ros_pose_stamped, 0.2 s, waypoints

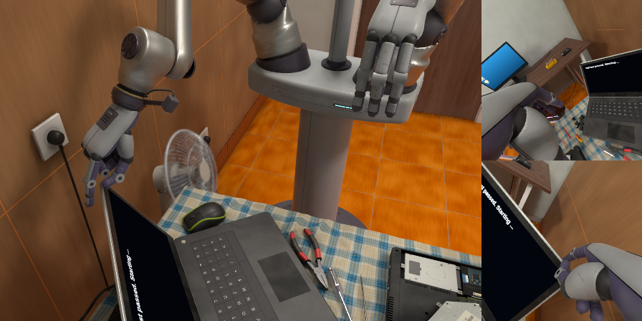R 681 -203 215, -6 1 -100, 93 -36 -6, 0, tips 36 86 104, 29 124 132, 6 28 83, -11 24 77. L 503 202 427, 0 0 -100, -100 -4 0, 106, tips 17 12 136, 28 -115 137, 5 -116 138, -18 -116 134. Camera 1082 288 703, -70 -39 -60, -48 88 -2
right_pose: {position: {x: 0.6807, y: -0.2030, z: 0.2145}, orientation: {x: -0.825, y: -0.565, z: 0.023, w: 0.022}}
right_gripper: {position: 0.0000}
right_thumb: {thumb_x: 0.0359, thumb_y: 0.0859, thumb_z: 0.1041}
right_index: {index_x: 0.0294, index_y: 0.1242, index_z: 0.1322}
right_middle: {middle_x: 0.0055, middle_y: 0.0278, middle_z: 0.0832}
right_ring: {ring_x: -0.0106, ring_y: 0.0244, ring_z: 0.0770}
left_pose: {position: {x: 0.5031, y: 0.2019, z: 0.4271}, orientation: {x: 0.722, y: -0.691, z: 0.000, w: 0.000}}
left_gripper: {position: 0.1056}
left_thumb: {thumb_x: 0.0165, thumb_y: 0.0121, thumb_z: 0.1358}
left_index: {index_x: 0.0284, index_y: -0.1149, index_z: 0.1373}
left_middle: {middle_x: 0.0055, middle_y: -0.1156, middle_z: 0.1378}
left_ring: {ring_x: -0.0176, ring_y: -0.1161, ring_z: 0.1338}

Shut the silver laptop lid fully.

right_pose: {position: {x: 0.6677, y: -0.1920, z: 0.2192}, orientation: {x: -0.824, y: -0.565, z: 0.022, w: 0.022}}
right_thumb: {thumb_x: 0.0364, thumb_y: 0.0865, thumb_z: 0.1044}
right_middle: {middle_x: 0.0055, middle_y: 0.0272, middle_z: 0.0837}
right_ring: {ring_x: -0.0105, ring_y: 0.0241, ring_z: 0.0773}
left_pose: {position: {x: 0.5029, y: 0.2020, z: 0.4271}, orientation: {x: 0.722, y: -0.692, z: 0.000, w: 0.000}}
